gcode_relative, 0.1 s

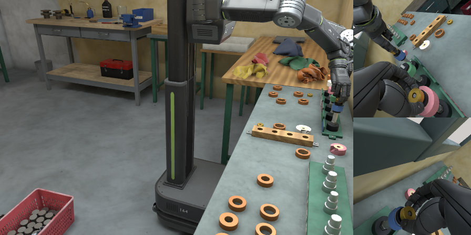R 609 -153 141, 0 0 -100, 29 -96 0, 18, tips 13 24 104, 20 55 105, 6 55 105, -9 36 47, -18 35 43. L 609 46 139, 0 0 -100, 4 100 0, 19, tips 13 -23 104, 20 -56 106, 5 -54 105, -8 -36 47, -18 -35 43. Base. Camera 442 -1351 563, -35 83 -43, 92 39 0

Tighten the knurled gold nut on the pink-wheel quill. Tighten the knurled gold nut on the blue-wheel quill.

T1 G91 G1 X0.1 Y-0.1 Z0.7 A0.0 B0.0 C0.5 S4.3
T1 M100 (thumb) -0.9 -6.0 2.0
T1 M100 (index) 0.9 4.2 1.2
T1 M100 (middle) 0.1 3.1 1.0
T2 G91 G1 X0.5 Y-0.1 Z0.8 A-0.1 B0.1 C0.5 S4.8
T2 M100 (thumb) -0.1 4.2 2.1
T2 M100 (index) 0.0 -3.0 2.0
T2 M100 (middle) 0.0 -1.0 1.0
